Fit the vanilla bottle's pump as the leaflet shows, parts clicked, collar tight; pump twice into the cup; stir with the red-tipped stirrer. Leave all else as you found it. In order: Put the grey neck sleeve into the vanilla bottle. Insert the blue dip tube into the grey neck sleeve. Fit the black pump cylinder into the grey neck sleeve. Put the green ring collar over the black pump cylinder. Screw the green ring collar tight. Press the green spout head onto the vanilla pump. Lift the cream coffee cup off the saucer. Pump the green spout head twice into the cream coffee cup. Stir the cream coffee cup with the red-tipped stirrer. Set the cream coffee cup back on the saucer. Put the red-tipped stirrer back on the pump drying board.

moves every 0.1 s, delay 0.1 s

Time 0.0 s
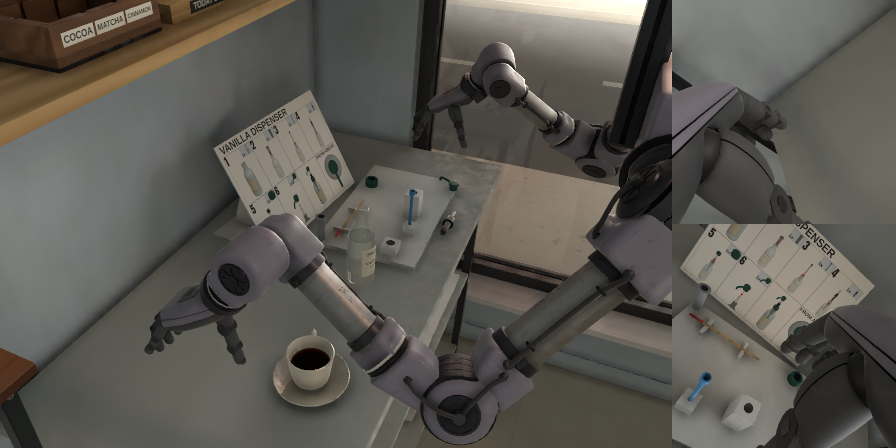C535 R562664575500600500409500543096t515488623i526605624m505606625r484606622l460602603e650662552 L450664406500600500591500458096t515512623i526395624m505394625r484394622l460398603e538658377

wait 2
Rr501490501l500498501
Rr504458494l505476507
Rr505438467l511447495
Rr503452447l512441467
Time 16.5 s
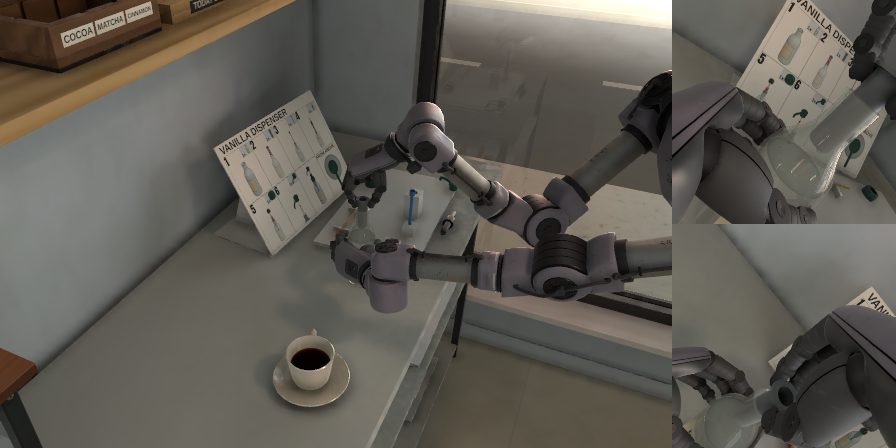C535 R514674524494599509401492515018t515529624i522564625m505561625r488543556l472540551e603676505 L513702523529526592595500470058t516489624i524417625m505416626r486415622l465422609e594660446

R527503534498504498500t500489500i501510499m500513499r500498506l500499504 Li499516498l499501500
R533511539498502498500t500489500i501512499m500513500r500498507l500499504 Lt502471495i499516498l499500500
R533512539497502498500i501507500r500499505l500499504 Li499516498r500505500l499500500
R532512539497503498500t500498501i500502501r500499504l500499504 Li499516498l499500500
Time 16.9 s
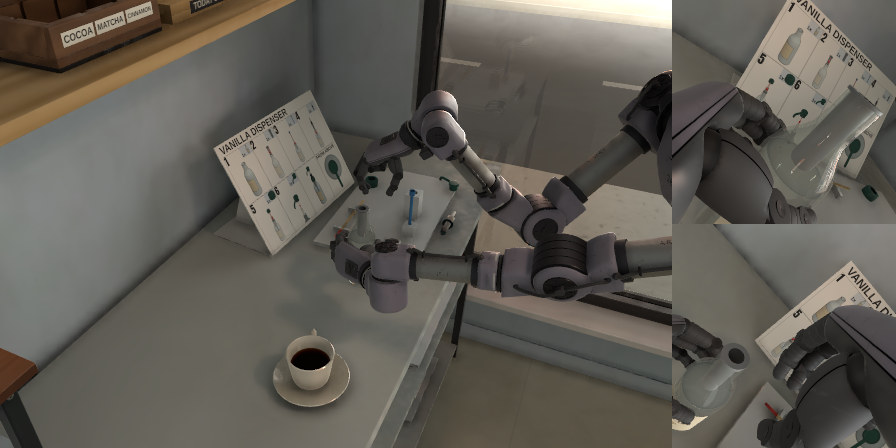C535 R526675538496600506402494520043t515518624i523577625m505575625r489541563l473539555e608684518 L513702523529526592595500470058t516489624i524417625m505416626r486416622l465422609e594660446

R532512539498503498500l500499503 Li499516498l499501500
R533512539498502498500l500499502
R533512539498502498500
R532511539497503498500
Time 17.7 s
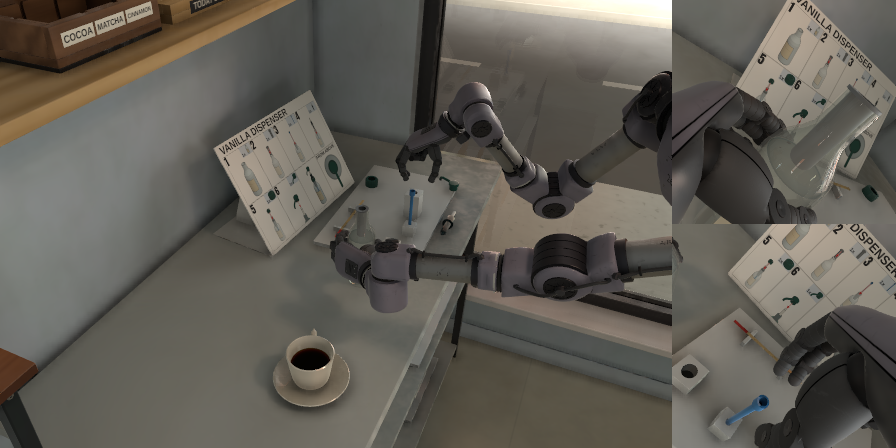C535 R550683565500600500403500526045t515517625i523577626m505577625r489540566l473537559e631692559 L513702523529526592596500470058t516489624i524417625m505416626r486416622l465422609e594660446

hold
R500501501t500503499i500498500m500499500
R494508502500497500500t500506499i499494500m500495500
R490515502500495500500t500509500i499491500m500492501
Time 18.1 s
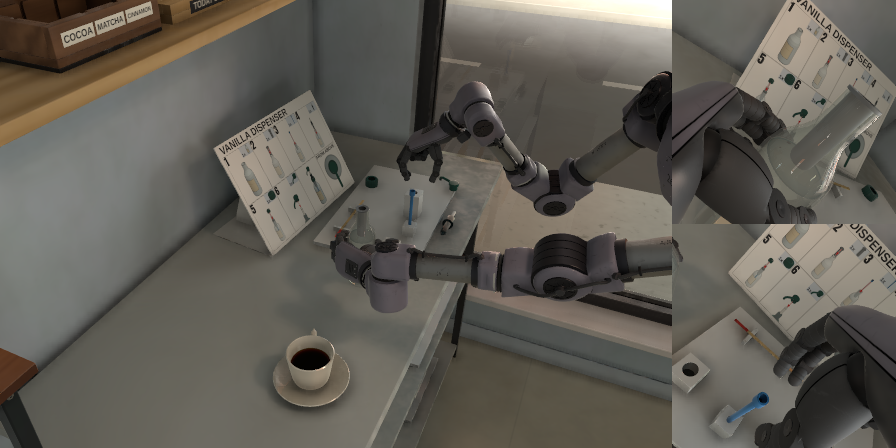C535 R550684565500600500403500526042t515519624i523576626m505576625r489540566l473537559e631692559 L513702523529526592595500470058t516489624i524417625m505416626r486416622l465422609e594660446

R491518502500495500500t500504500i499494500m500490500
R494517501500497500500t500503500i499494500m500495500
R497516500t500500499i500499500m500499500
R499514500t500506499i500497499m500498499
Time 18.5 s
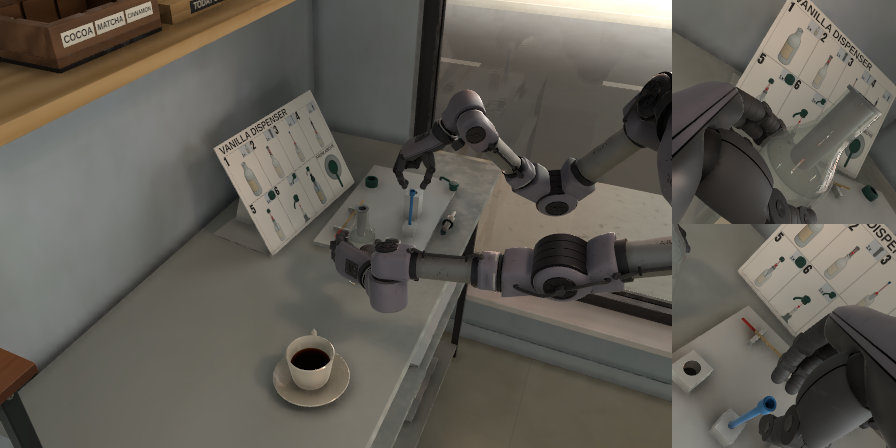C535 R547691566500600500402500520027t515525624i522567626m505567625r489540566l473537559e634693559 L513702523529526592595500470058t516489624i524417625m505416626r486416622l465422609e594660446

R501509500t499500500i500499500m500498500
Rt500502501m500499500
Rt500504499i500496499m500497499r500500499
Rt500500501i500499500m500501500r500500501
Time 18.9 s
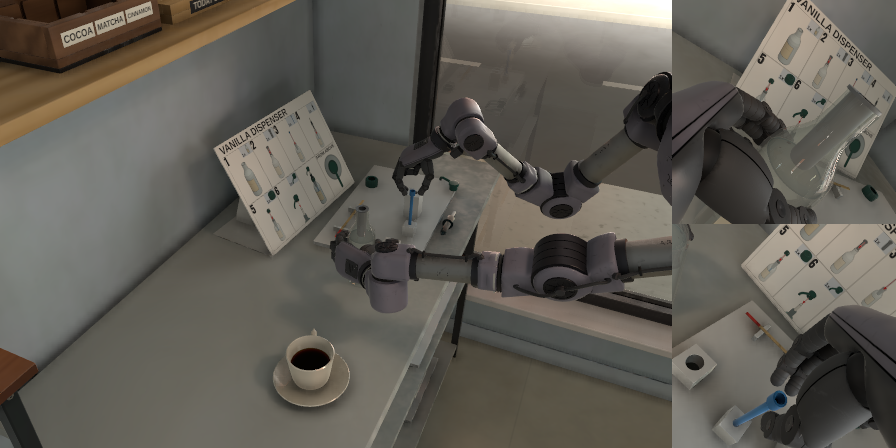C535 R547694566500600500402500520023t515527624i522565625m505565625r489540566l473537559e635694559 L513702523529526592595500470058t516489624i524417625m505416626r486416622l465422609e594660446

Rt500501500i500499500m500499500r500500501
Rt500503501i500497501m500496501
Rt500505500i500495500
Rt500505500i499494500m500495500
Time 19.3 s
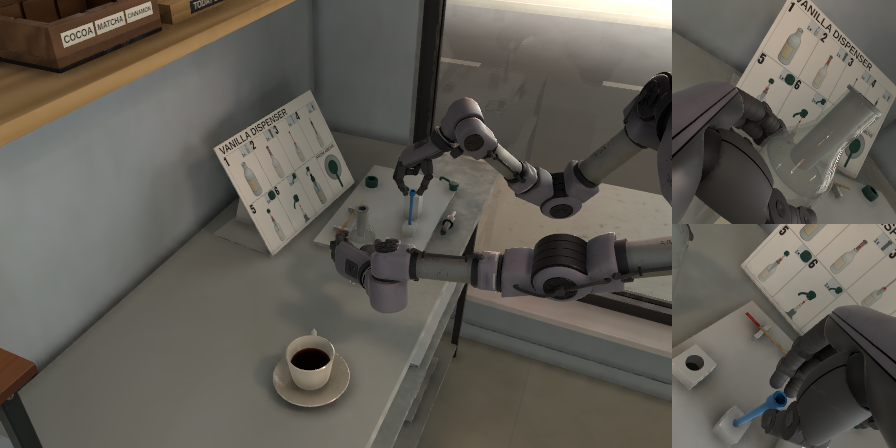C535 R547694566500600500402500520015t515532625i522561626m505561626r489540566l473537559e635694559 L513702523529526592595500470058t516489624i524417625m505416626r486416622l465422609e594660446

Rt500505500i499494500m500494500
Rt500505500i499494500m500495500
Rt500500499i500499500m500495500
Rt501505499i500496499m500498499r500500499
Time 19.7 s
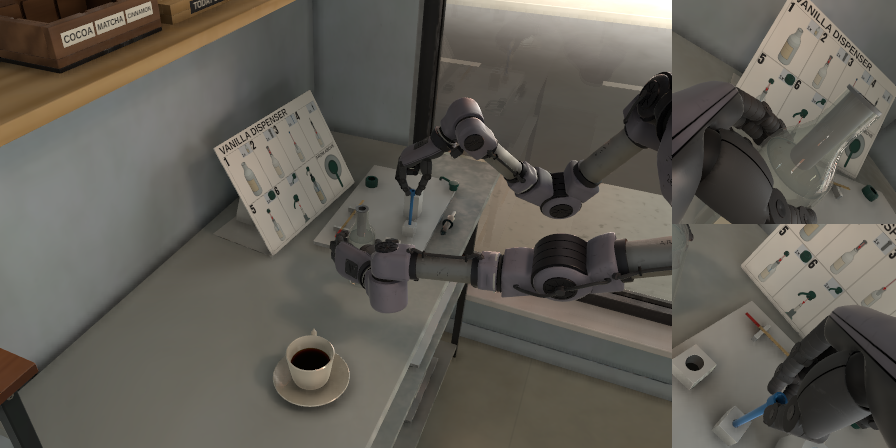C535 R547694566500600500402500520008t515533625i521557626m505556626r489540566l473537559e635694559 L513702523529526592595500470058t516489624i524417625m505416626r486416622l465422609e594660446

Rt501510497i500495498m500498498r500500498l500500499
Rt501512497i500494498m500498498r500500497l500500497
R500497500t501510497m500497498r500500497
R500484500m500496498r500500497l500500498
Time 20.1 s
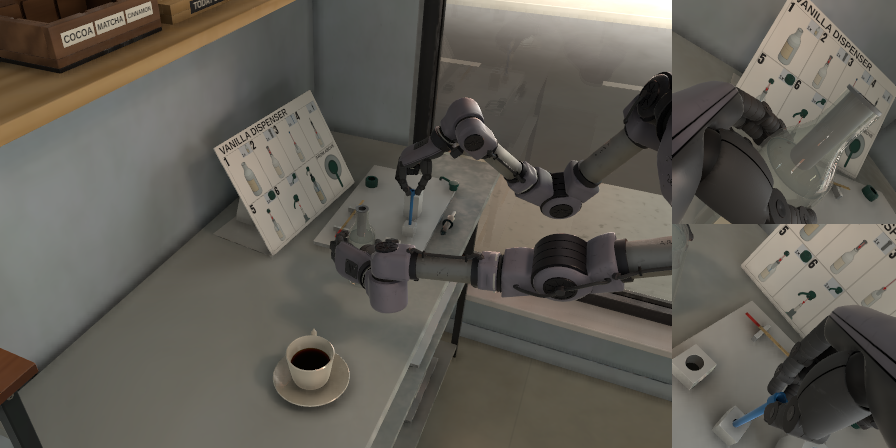C535 R547694566500600500402500520006t515535625i521557626m505556625r489540563l473537557e635694559 L513702523529526592595500470058t516489624i524417625m505416626r486416622l465422609e594660446

R499469499r500500497l500500498
R494462493i499493497r500500497l500500498
R489463486t501510497r500500497l500500498
R481465476500501500500r500501497l500501498
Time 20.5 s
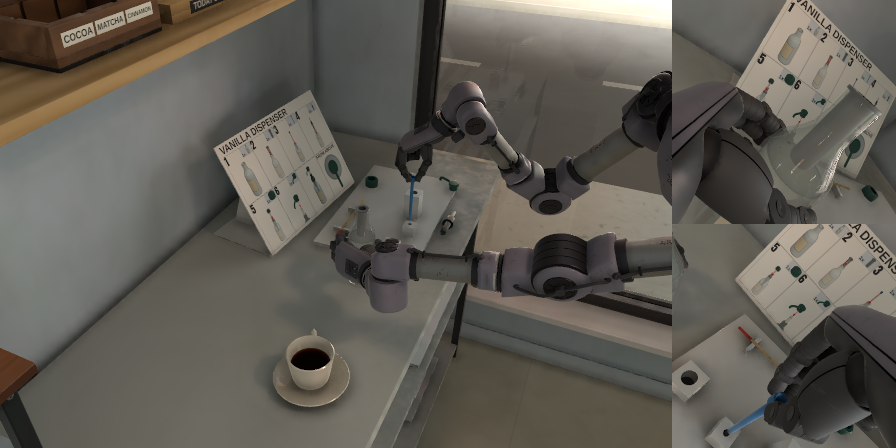C535 R545680563500600500402500520006t515535624i521556626m505556625r489540560l473537554e624690555 L513702523529526592595500470058t516489624i524417625m505416626r486416622l465422609e594660446

R475465468t501511497m500496498l500501498
R473465463501501500500t501512496m500495498r500501498l500501498
R473465462501501500500r500501498
R473466464500502499500r500501499l500501499
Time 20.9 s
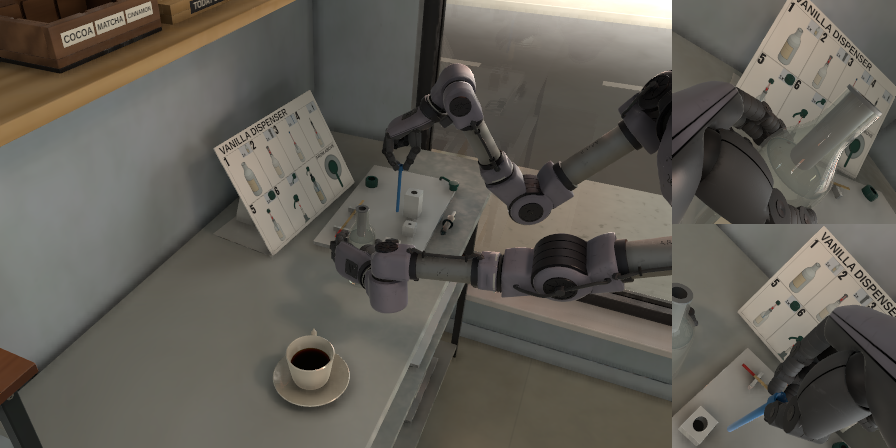C535 R534666549499600500402499522006t515536624i521557626m505556625r488541557l473539552e604681532 L513702523529526592595500470058t516489624i524417625m505416626r486416622l465422609e594660446

R473466464i499492498r500502499
R472465464500502500500
R473466463
R473466463
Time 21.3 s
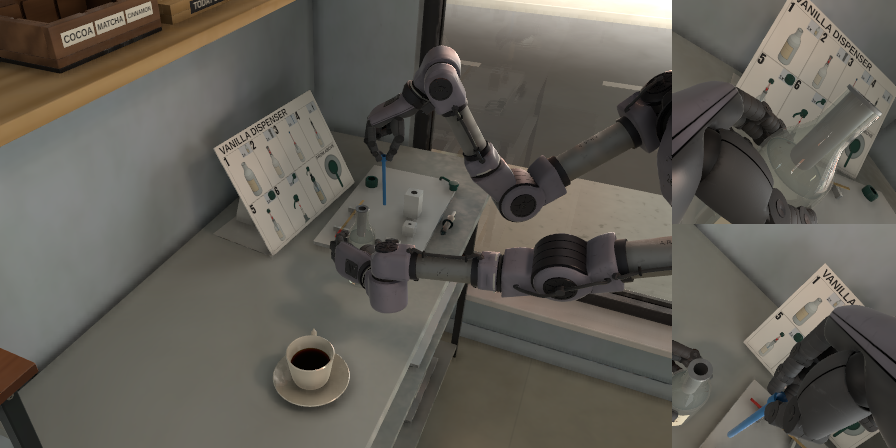C535 R522651535500600500403501524006t515536624i521557626m505556625r488543556l472539551e593665516 L513702523529526592595500470058t516489624i524417625m505416626r486416622l465422609e594660446

R474468465501501501500
R480482474
R487496483500501500500
R495504493
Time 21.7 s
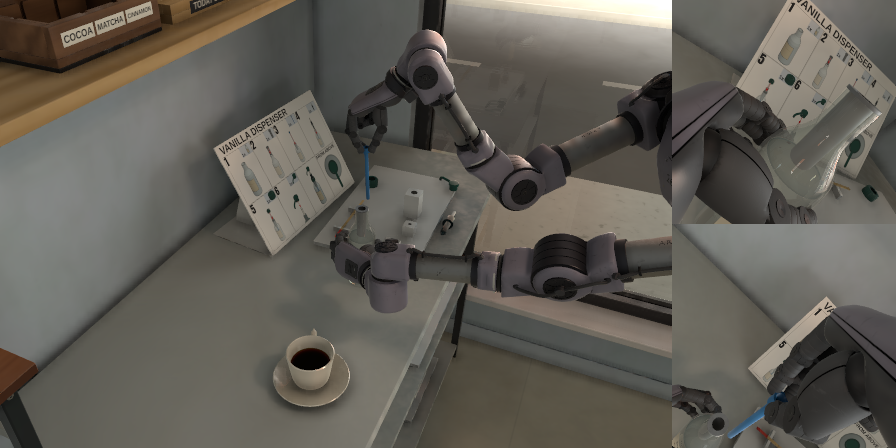C535 R514643524501600500403500526006t515536624i521556626m505556625r488543556l472539551e588655508 L513702523529526592595500470058t516489624i524417625m505416626r486416622l465422609e594660446

hold
hold
hold
R499502502493500500500
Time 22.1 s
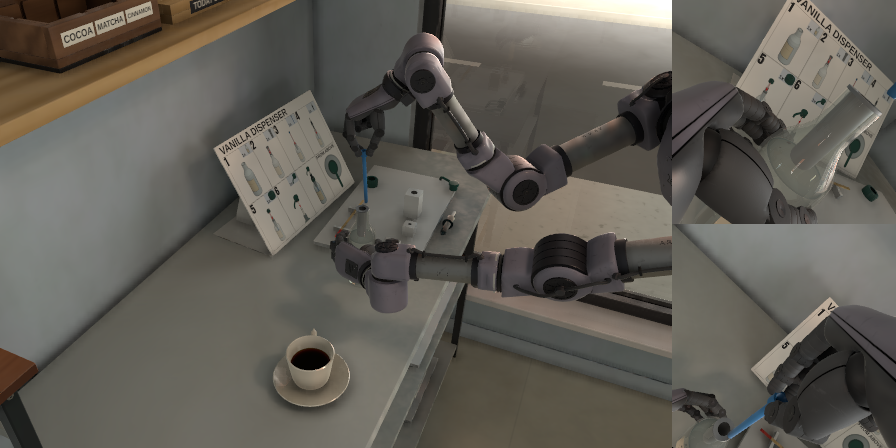C535 R513644523500600500403500526006t515536624i521556626m505556625r488543556l472539551e589655507 L513702523529526592595500470058t516489624i524417625m505416626r486416622l465422609e594660446

R498506502487500499500
R498514503489500499500
R499523501
R500533499 Lt501471495i500515498r500504499
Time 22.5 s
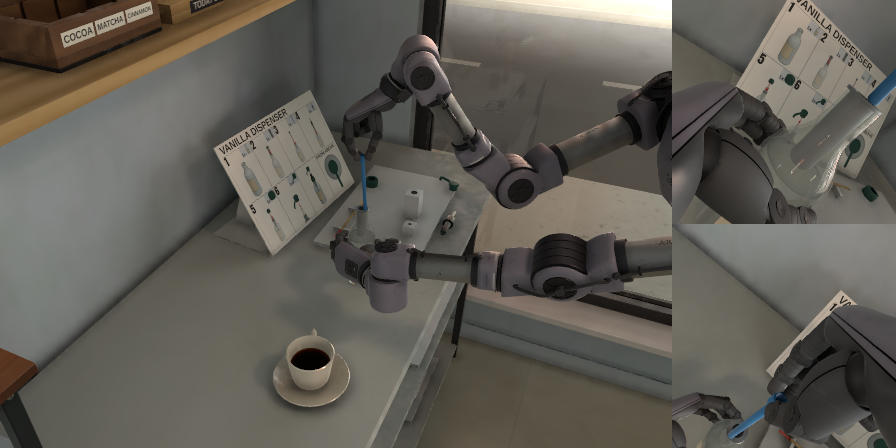C535 R512648523500599487403504526005t515536624i521556626m505556625r488543556l472539551e589658512 L513702523529526592595500470058t516490624i524418625m505416626r486416622l465422609e594660446

R501545499
R501548499m500495498l500501499
R500544500
R500538500
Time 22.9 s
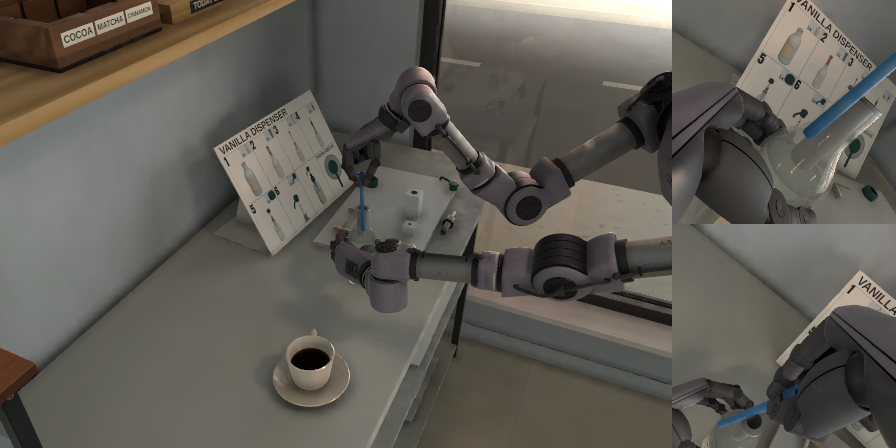C535 R512667523501599487403504525000t515540623i521552625m505555625r488543556l472540551e596669512 L513702523529526592595500470058t515490624i524418625m505416626r486416621l465422609e594660446

R500530500m500494497
R500519500
R500511501
R502508501
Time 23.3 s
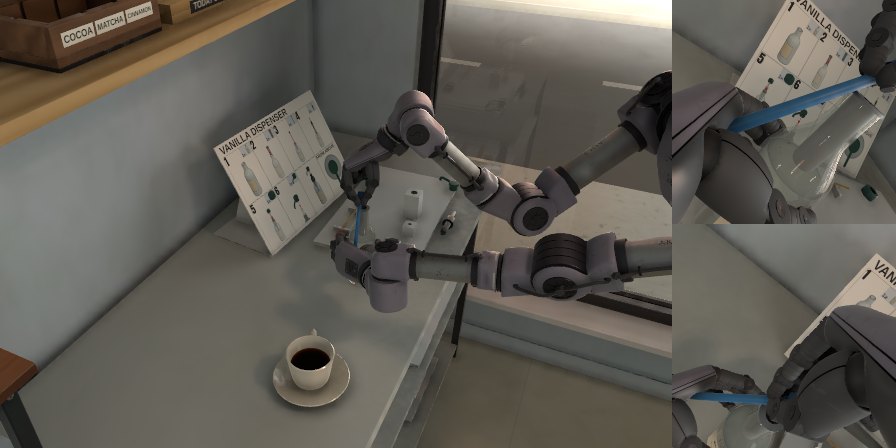C535 R512674523500599487403504525000t515540623i521551624m505556626r488543556l472540551e599673512 L513701524529526592595500470058t515490624i524418625m505416626r486416621l465422609e594660446

R502507501
hold
hold
hold
